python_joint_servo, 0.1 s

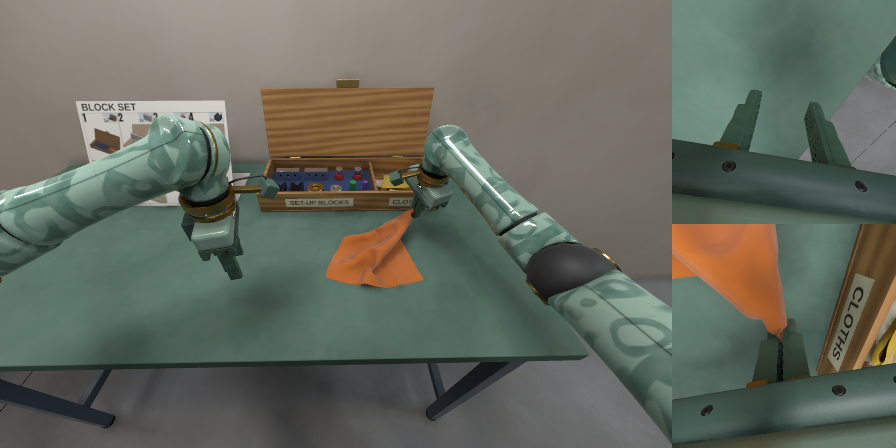R joints 72 18 -42 61 83 -118 -47, 661 -213 922, 20 2 -98, 91 37 19, 2. L joints 85 42 -68 116 135 -134 45, 439 179 994, 0 1 -100, -97 -24 0, 43. Torso joints 300. Base. Head 0 43. Camera 164 0 1341, 73 0 -68, 0 -100 0
right.servo_j([1.260, 0.308, -0.737, 1.056, 1.452, -2.061, -0.827])
right.gripper.move(0.002)
left.servo_j([1.478, 0.734, -1.193, 2.017, 2.361, -2.347, 0.785])
left.gripper.move(0.043)
torso.move(0.300)
base.move(0.000, 0.000, 0.000)
head.move(-0.002, 0.750)

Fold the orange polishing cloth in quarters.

right.servo_j([1.248, 0.311, -0.741, 1.031, 1.403, -1.992, -0.910])
head.move(0.000, 0.750)
